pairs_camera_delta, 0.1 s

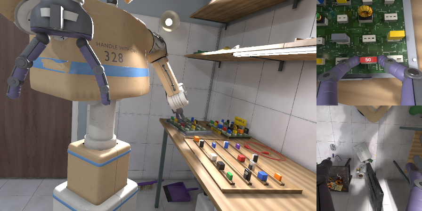R -166 -20 338, -11 98 19, 98 7 20, 126, tips 0 -74 146, 0 74 147. L 169 121 1321, 37 85 38, 40 22 -89, 29, tips 0 22 145, 0 -23 146. Base. Camera 1204, 11 -97 -19

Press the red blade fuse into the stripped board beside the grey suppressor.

R: position x=+0 y=+0 z=+0 thumb thumb_x=+0 thumb_y=+0 thumb_z=+0 index index_x=+0 index_y=+0 index_z=+0 | L: position x=+0 y=+0 z=+0 rotation rx=+0.0 ry=+0.0 rz=+0.0 grip=+3 thumb thumb_x=+0 thumb_y=+2 thumb_z=+0 index index_x=+0 index_y=-2 index_z=+0 | base forward=+0 left=+0 turn_left=+0.0
